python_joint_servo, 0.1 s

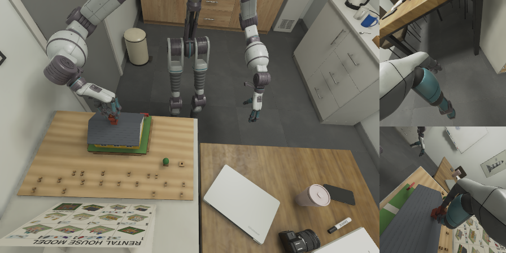R joints -14 49 27 115 92 -72 -79, 445 -466 950, 34 3 -94, 26 96 13, 9, tips 22 39 152, 23 80 154, 9 56 78. L joints -25 28 6 109 29 -46 7, 304 390 620, -14 -9 -99, -99 -3 15, 119, tips 22 14 152, 30 -130 154, 6 -130 154. Torso joints 555. Base. Camera 964 -267 1661, -49 17 -85, 20 98 8
right.servo_j([-0.242, 0.855, 0.469, 2.008, 1.609, -1.259, -1.377])
right.gripper.move(0.009)
right.move_thumb(0.022, 0.039, 0.152)
right.move_index(0.023, 0.080, 0.154)
right.move_middle(0.009, 0.056, 0.078)
left.servo_j([-0.437, 0.487, 0.107, 1.903, 0.508, -0.797, 0.114])
left.gripper.move(0.119)
left.move_thumb(0.022, 0.014, 0.152)
left.move_index(0.030, -0.130, 0.154)
left.move_middle(0.006, -0.130, 0.154)
torso.move(0.555)
base.move(0.000, 0.000, 0.000)

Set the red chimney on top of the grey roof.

right.servo_j([-0.215, 0.908, 0.416, 2.002, 1.580, -1.275, -1.305])
right.gripper.move(0.000)
right.move_thumb(0.023, 0.046, 0.151)
right.move_index(0.024, 0.074, 0.153)
left.servo_j([-0.436, 0.487, 0.107, 1.902, 0.507, -0.799, 0.114])
